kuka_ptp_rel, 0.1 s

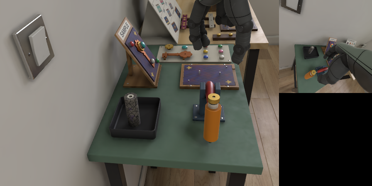R joints -18 19 112 -37 -110 49, 602 58 285, 0 0 -100, 64 -76 0, 69, tips 19 12 148, 31 100 150, 8 100 150, -13 49 79. Torso joints 782. Base. Camera 688 538 530, 13 -80 -58, -99 -9 -10

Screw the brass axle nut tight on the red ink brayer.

END
